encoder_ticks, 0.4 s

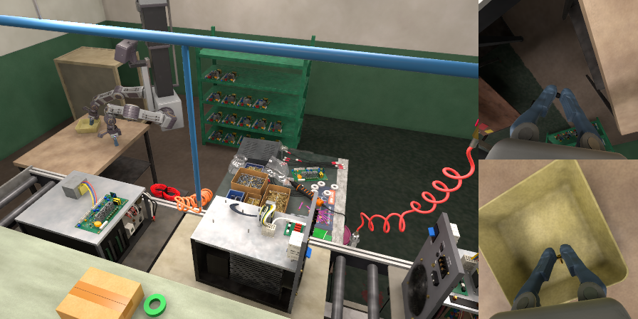R joints 95 25 -25 38 -23 -29 22, 535 -510 43, 35 -19 -92, -47 -88 1, 7. L joints 125 21 63 103 69 -29 -5, 380 120 186, 0 0 -100, 9 -100 0, 5. Torso joints 417. Base. Camera 342 2003 1323, -33 -73 -59, -91 41 1
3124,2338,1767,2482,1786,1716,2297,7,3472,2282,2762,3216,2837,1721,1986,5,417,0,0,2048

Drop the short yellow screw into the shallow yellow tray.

3073,2350,1797,2427,1797,1713,2300,5,3472,2282,2762,3216,2837,1721,1986,1,417,0,0,2048
